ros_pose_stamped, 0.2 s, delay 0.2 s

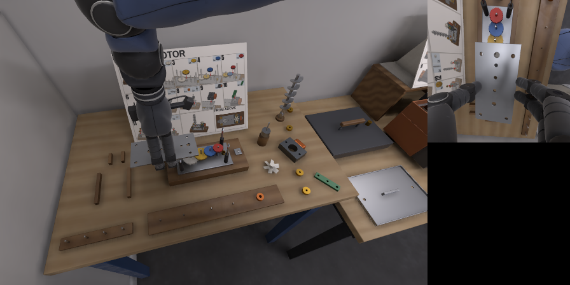R 860 8 147, 1 0 -100, -98 19 0, 67, tips 0 -46 176, 15 43 178, -15 43 177. Base. Camera 530 34 588, 53 -28 -80, -42 -91 4
pose: {position: {x: 0.8600, y: 0.0079, z: 0.1471}, orientation: {x: -0.637, y: 0.771, z: 0.000, w: 0.003}}
gripper: {position: 0.0667}
thumb: {thumb_x: 0.0000, thumb_y: -0.0459, thumb_z: 0.1762}
index: {index_x: 0.0152, index_y: 0.0433, index_z: 0.1778}
middle: {middle_x: -0.0152, middle_y: 0.0432, middle_z: 0.1775}
base: {forward: 0.0000, left: 0.0000, turn_left: 0.000}

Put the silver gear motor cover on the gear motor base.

pose: {position: {x: 0.8552, y: -0.0950, z: 0.1612}, orientation: {x: -0.637, y: 0.771, z: 0.002, w: -0.002}}
gripper: {position: 0.0520}
thumb: {thumb_x: 0.0000, thumb_y: -0.0194, thumb_z: 0.1700}
index: {index_x: 0.0152, index_y: 0.0231, index_z: 0.1739}
middle: {middle_x: -0.0152, middle_y: 0.0230, middle_z: 0.1738}
